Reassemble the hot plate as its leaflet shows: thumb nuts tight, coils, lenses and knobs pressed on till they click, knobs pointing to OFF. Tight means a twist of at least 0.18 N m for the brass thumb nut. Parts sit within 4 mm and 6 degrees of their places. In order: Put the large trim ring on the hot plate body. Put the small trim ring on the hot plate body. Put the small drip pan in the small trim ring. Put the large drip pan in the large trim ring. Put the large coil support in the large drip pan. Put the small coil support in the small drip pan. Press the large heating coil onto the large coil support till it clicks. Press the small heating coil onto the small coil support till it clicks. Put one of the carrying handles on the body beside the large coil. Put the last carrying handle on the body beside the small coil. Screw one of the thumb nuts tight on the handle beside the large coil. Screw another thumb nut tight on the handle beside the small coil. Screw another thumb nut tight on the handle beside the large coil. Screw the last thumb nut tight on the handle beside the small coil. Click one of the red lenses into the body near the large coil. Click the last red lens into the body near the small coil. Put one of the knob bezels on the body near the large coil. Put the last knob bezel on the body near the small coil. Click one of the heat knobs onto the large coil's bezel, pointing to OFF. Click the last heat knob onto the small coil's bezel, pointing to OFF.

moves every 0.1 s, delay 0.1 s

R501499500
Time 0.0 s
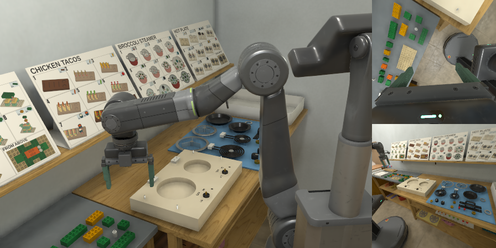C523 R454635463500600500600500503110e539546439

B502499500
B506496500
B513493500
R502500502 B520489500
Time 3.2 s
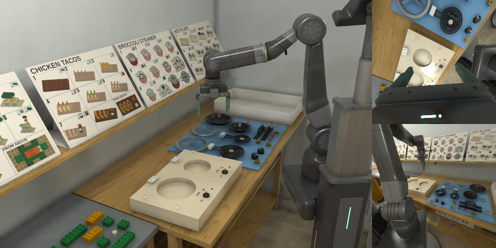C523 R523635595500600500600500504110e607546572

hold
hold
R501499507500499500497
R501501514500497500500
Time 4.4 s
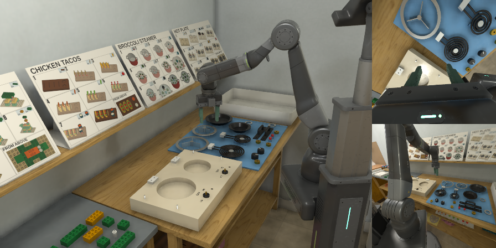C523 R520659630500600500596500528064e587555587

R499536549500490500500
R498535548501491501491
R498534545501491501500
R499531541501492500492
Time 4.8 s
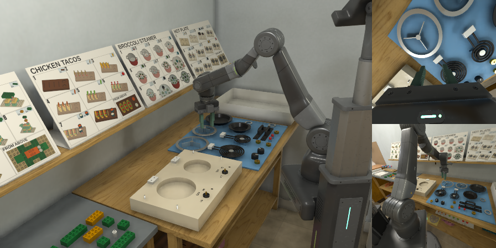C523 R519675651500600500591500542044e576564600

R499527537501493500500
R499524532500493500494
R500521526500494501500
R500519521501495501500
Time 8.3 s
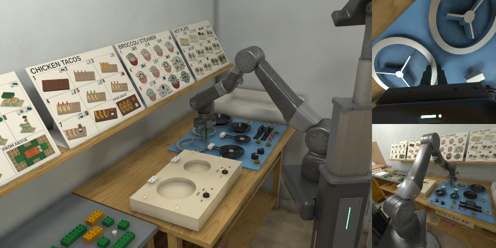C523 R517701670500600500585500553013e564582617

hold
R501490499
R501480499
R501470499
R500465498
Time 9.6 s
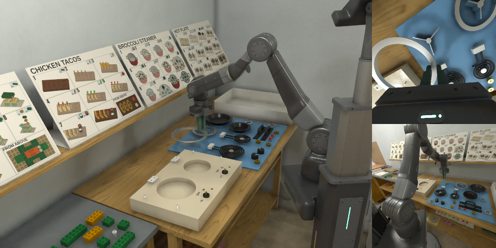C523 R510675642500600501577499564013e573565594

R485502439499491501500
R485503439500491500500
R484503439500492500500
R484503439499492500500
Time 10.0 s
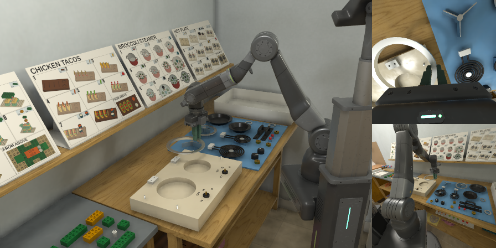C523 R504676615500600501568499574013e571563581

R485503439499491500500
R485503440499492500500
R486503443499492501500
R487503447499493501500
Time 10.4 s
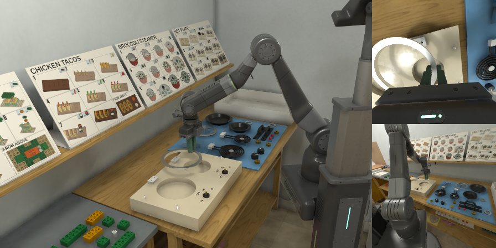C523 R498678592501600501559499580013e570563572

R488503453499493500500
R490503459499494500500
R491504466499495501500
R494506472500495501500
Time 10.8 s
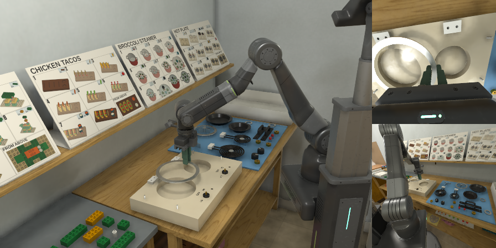C523 R493680569500600500550500587013e567566561

R495509479
R496510486
R498510493499500500500
R501510498
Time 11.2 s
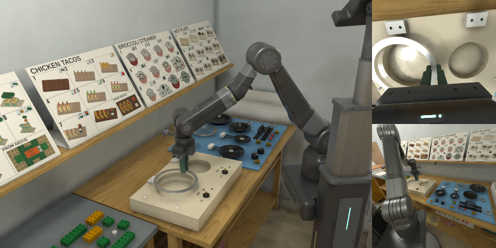C523 R490684560500600501547500588013e564569557

hold
R501501501
hold
hold
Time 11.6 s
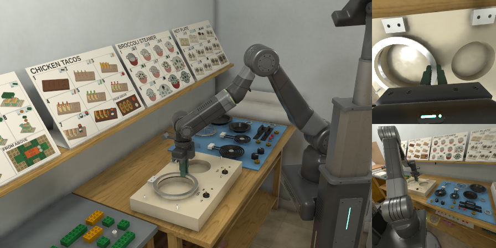C523 R491686560500600500547500588013e563569557

hold
R501499501
R501499502
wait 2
R501500501
hold
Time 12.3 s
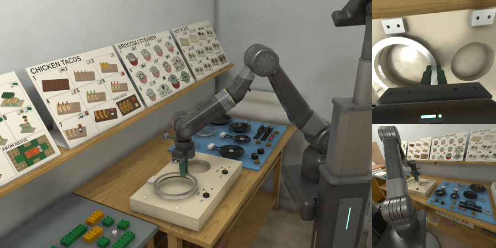C523 R491686561500600500547500588013e563569557

R501499501
hold
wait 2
R501504501
R502508502501500500500
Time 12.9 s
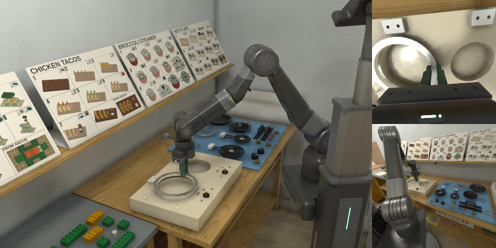C523 R491687561500600500547500588013e563569557

R502509502
R501506501
R501503500
hold
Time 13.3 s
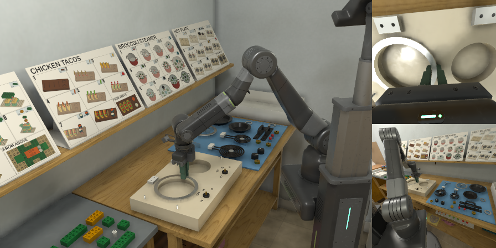C523 R491690561500600501547499588013e561571557

hold
hold
R501499501500500500513
hold
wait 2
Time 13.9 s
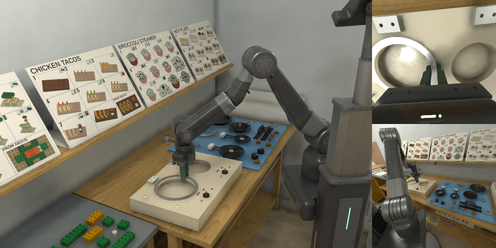C523 R491690561500600501547499588026e561571557

hold
hold
R501491502
R503484507
R510486522500503501500
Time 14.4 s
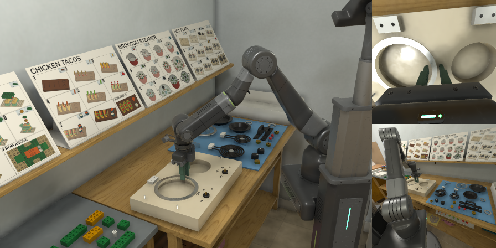C523 R491689561500600501547499588026e562570557

R517493538500506501500
R523498550501508501500
R526500557502509501500
R527501559502509501500
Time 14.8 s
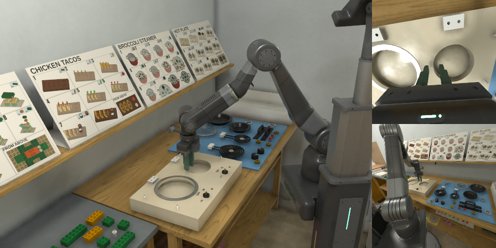C523 R498685579499600502555499583026e568564567

R527501559501509501500
R527501559501510501500
R527501559502510501500
R526501559502509501500
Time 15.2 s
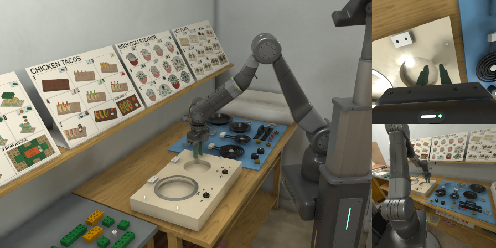C523 R509686604498600504566499575026e572562579

R527501559502509501500
R527501559502509501500
R527502559502509501500
R527502559502509501500
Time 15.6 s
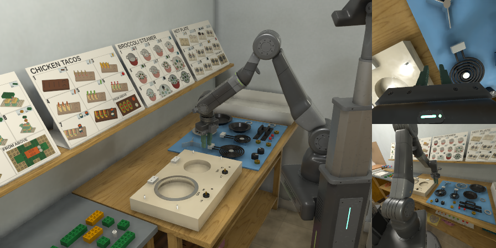C523 R519686630497600506576499565026e576562592

R527501559502510501503
R526501559502510501500
R526501559502509501500
R525501559502509501500
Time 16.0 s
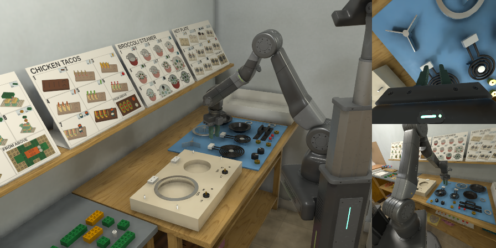C523 R529687653496600508583499555029e578564601

R523501559502510501500
R517501557502510501500
R511500553502509501500
R502500548502507501500
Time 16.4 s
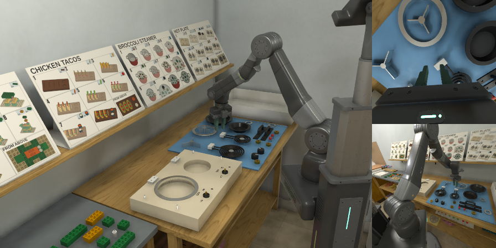C523 R538688679496599511591499543029e580568615

R496500542502506501500
R492501536502506501500
R490502530502506501500
R492505523
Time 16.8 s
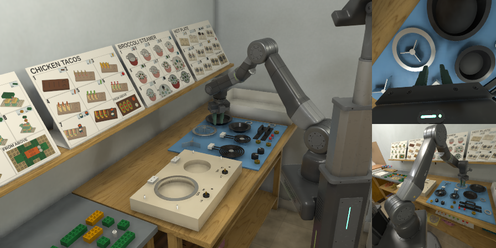C523 R536689697495599513594500533029e578576625

R494507516501502500500
R497509509
R499509504
hold
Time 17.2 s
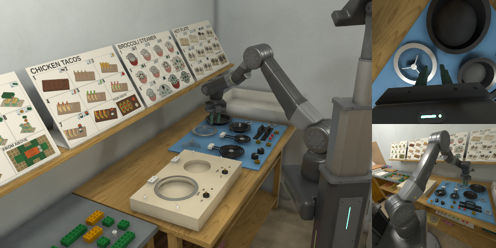C523 R533692705496599514596500529029e575584631

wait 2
R501499499
hold
R501499498
hold
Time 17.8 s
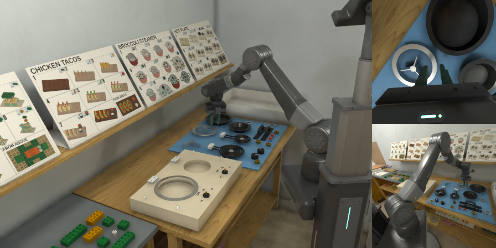C523 R533693706496599514596500529029e575584631

hold
hold
R501505499
R502511499500500501500
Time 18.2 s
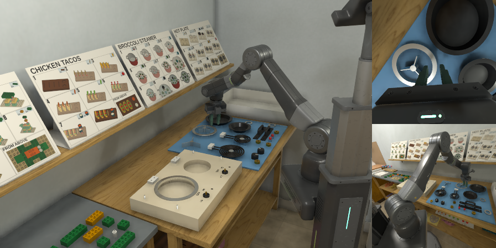C523 R533694705496599514596500529029e574584631

R502514499
R502512499
R501510499
R501507500
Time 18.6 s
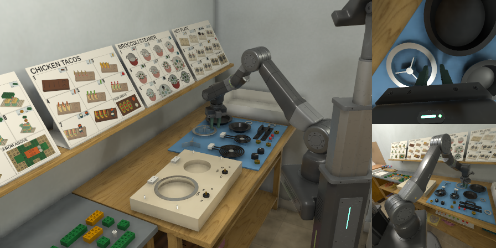C523 R533700705495599514596500529029e573586633

R501504500
hold
hold
R500498499500500500471
hold
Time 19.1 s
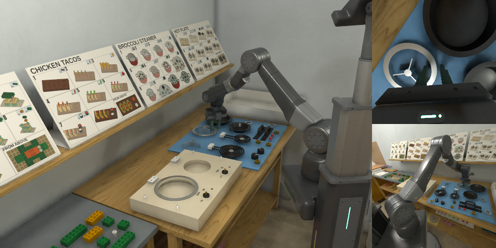C523 R533701705495599514596500529029e573587633

R501499499
hold
hold
hold
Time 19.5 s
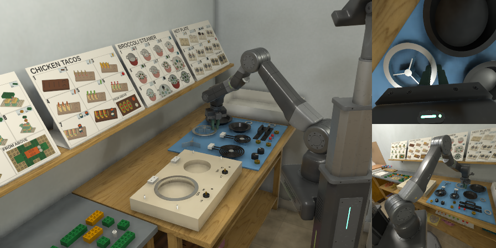C523 R533701705495599514596500529015e573587633

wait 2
R501489499
R501479498
R499471492
R497469484500499500500
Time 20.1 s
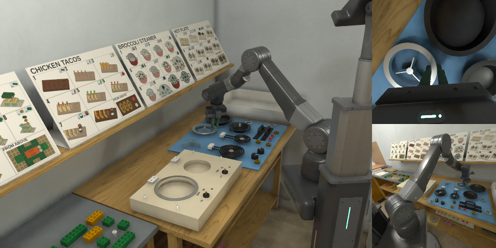C523 R533696705495599514596500529015e575583630

R494471469500495500500
R491475455500490500500
R488480444500487500500
R487486438500486500500
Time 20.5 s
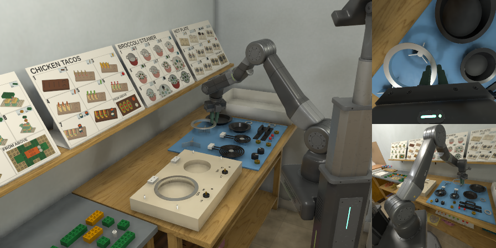C523 R530684690494599514592500539015e577571618

R487490436499486500500
R487490436499486500500
R487491436499486500500
R486491435500486500500
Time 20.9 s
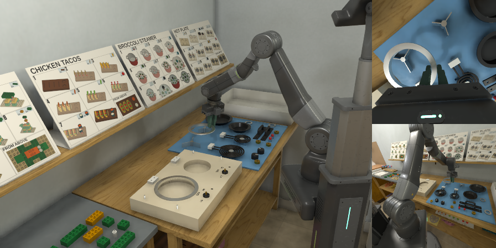C523 R524680663491599513582500557015e580563602

R486491435500487500500
R487491435499487500500
R487491435499486501500
R486492436499486501500
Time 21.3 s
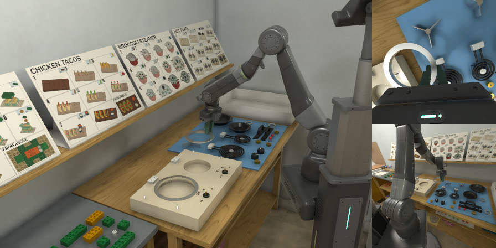C523 R520677638490599511571499571015e582558590

R487495440499486500500
R488499445499486500500
R490502454499488500500
R493506464499491500500
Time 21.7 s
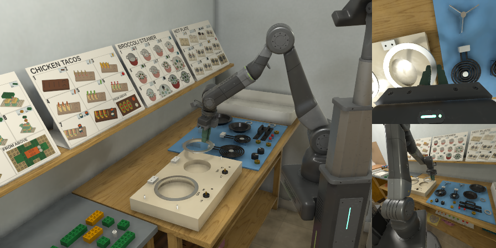C523 R514675612487599509554500584015e584555579

R495510474499495500500
R496512480
R498514487
R499515492500500501500
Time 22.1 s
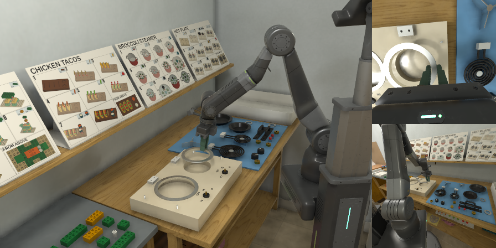C523 R512680599487599507547500588015e581556573

R500514496
R500511499
hold
R501501500
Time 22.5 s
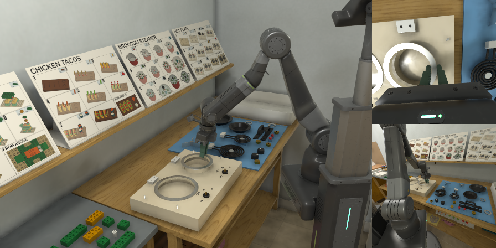C523 R511685597487599507547500588015e577558573

hold
R501500500
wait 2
R501499501
R501500502
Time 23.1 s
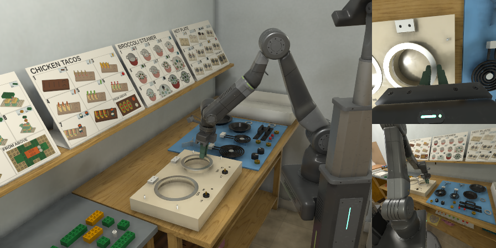C523 R511686597487599507547500588015e577558573

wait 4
R501499500
hold
hold
R501504500
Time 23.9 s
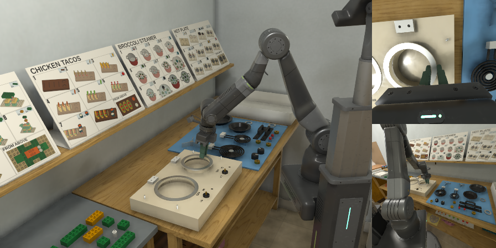C523 R511686598487599507547500588015e577558573

R501508499
R501509499
R501506500
hold
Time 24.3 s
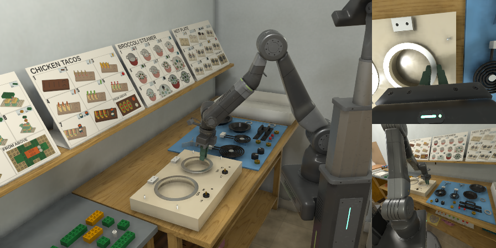C523 R511689597487599507547500588015e575560573

hold
R501500500
hold
R501500500500500500511
hold
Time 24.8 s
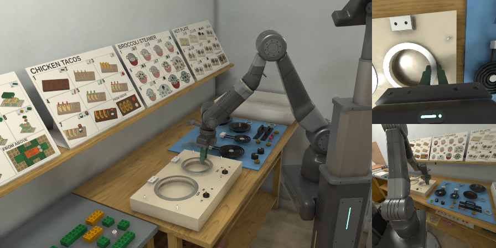C523 R512690597487599507547500588015e575560573

hold
hold
hold
hold
R501491502
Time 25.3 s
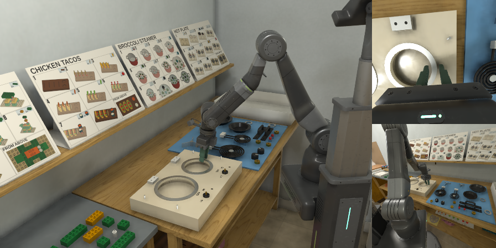C523 R512690597487599507547500588026e575560573

R504483505
R512485518500500499503
R519492533499500499505
R525498545499500498500
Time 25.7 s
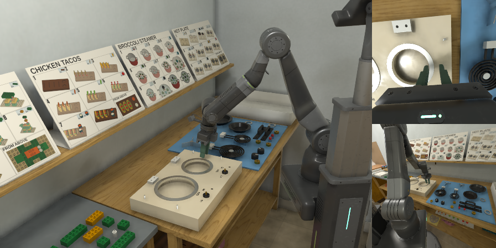C523 R513685601487599507547500588026e579558575

R529499551499500498508
R531500553499500498500
R531500554499500498503
R531501554500500498500
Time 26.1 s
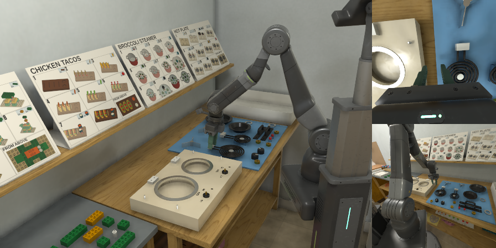C523 R525684622490599505547501588034e582557585

R531501553500500498503
R531501553499500498500
R530500553499500498503
R531500553500500497500
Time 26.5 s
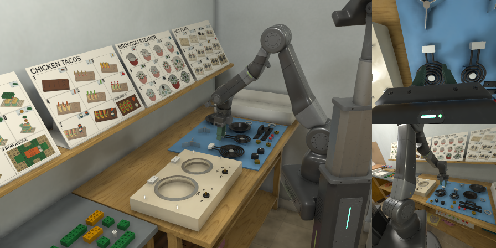C523 R539685648492600503547501588043e586559601

R531500553500500497503
R531501553
R530501552499500498500
R529500549
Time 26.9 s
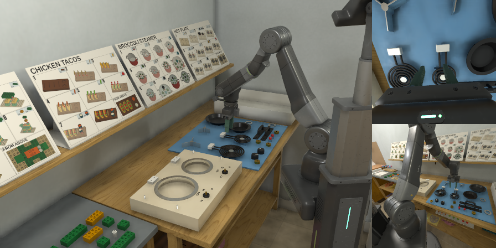C523 R551685671495600502546501589046e589563615

R527500546500500498504
R524500540500500498500
R521500535500500498500
R518501530
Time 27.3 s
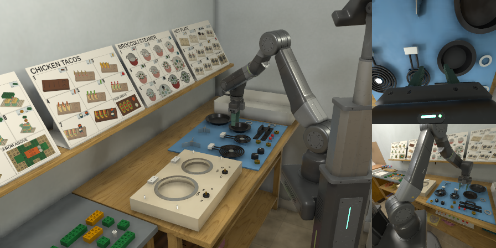C523 R560686689498600500546501589050e591568624

R516503525500500499500
R512506520
R509507514500500499503
R505508507
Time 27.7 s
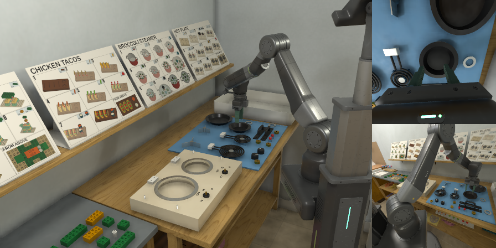C523 R567688701499600500546501589050e592573633

R503508502
R502505500
hold
hold
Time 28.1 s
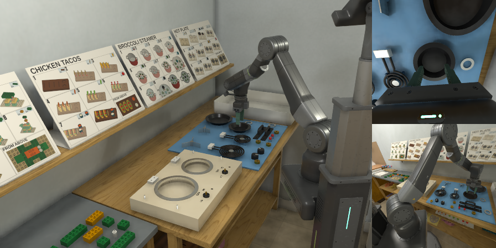C523 R568691703500600500546500589053e592575634

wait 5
R501499498
hold
hold
hold
R500505499500501500500
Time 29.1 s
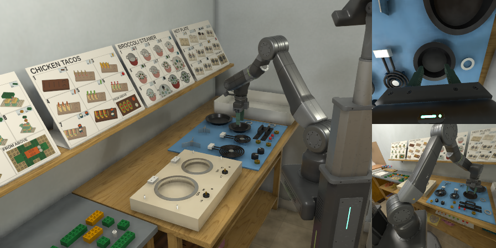C523 R568691703500600500546500589053e592574634

R500512499
R501516499
R501515499
R501512499
